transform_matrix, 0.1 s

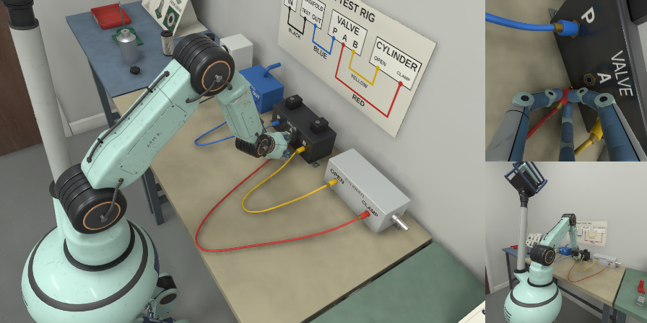R 589 175 17, 69 33 -65, 65 -68 35, 11, tips 0 -15 145, 9 5 142, -12 9 145. Base. Camera 45 -589 924, 31 61 -73, 90 -43 2
matrix: 0.324 0.648 0.689 0.589 0.661 -0.676 0.325 0.175 0.677 0.350 -0.648 0.017; gripper: 0.011; thumb: 0.000 -0.015 0.145; index: 0.009 0.005 0.142; middle: -0.012 0.009 0.145
base: 0.000 0.000 0.000

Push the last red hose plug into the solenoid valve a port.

matrix: 0.340 0.639 0.690 0.585 0.651 -0.690 0.317 0.179 0.679 0.342 -0.650 0.016; gripper: 0.000; thumb: 0.000 -0.010 0.143; index: 0.007 0.004 0.141; middle: -0.005 0.003 0.142
